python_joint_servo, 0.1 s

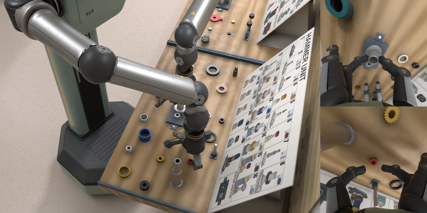R joints 96 8 -124 62 -63 20 -3, 639 -100 828, -1 0 -100, -87 50 1, 33, tips 0 -26 129, 23 103 129, 0 25 131, -23 103 129. L joints 99 17 -113 105 -66 4 36, 467 47 860, -2 -3 -100, 77 64 -3, 21, tips 0 20 145, 23 -86 142, 0 -19 147, -23 -86 142. Torso joints 718. Camera 1014 -663 1945, -42 46 -78, 74 67 0
right.servo_j([1.667, 0.133, -2.161, 1.080, -1.092, 0.349, -0.044])
right.gripper.move(0.033)
right.move_thumb(0.000, -0.026, 0.129)
right.move_index(0.023, 0.103, 0.129)
right.move_middle(0.000, 0.025, 0.131)
right.move_ring(-0.023, 0.103, 0.129)
left.servo_j([1.735, 0.304, -1.979, 1.832, -1.160, 0.077, 0.632])
left.gripper.move(0.021)
left.move_thumb(0.000, 0.020, 0.145)
left.move_index(0.023, -0.086, 0.142)
left.move_middle(0.000, -0.019, 0.147)
left.move_ring(-0.023, -0.086, 0.142)
torso.move(0.718)

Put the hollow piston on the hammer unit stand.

right.servo_j([1.668, 0.132, -2.161, 1.081, -1.093, 0.348, -0.043])
right.move_index(0.023, 0.102, 0.129)
right.move_middle(0.000, 0.025, 0.130)
right.move_ring(-0.023, 0.102, 0.129)
left.servo_j([1.747, 0.343, -1.975, 1.885, -1.167, 0.069, 0.643])
left.gripper.move(0.022)
left.move_thumb(0.000, 0.020, 0.144)
left.move_middle(0.000, -0.018, 0.146)
